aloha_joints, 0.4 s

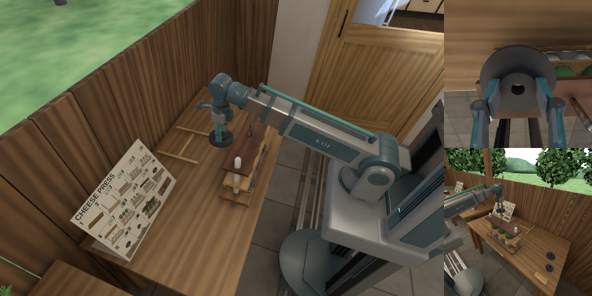R joints 3 103 53 53 0 -103 -2, 602 -26 335, 0 0 -100, -1 -100 0, 46. Torso joints 682. Base. Camera 331 652 1030, 25 -64 -73, -93 -36 -1
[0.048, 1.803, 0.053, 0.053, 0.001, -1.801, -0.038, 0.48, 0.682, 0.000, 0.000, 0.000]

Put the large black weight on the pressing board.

[0.213, 1.896, 0.034, 0.034, -0.002, -1.894, -0.204, 0.38, 0.683, 0.000, 0.000, 0.000]
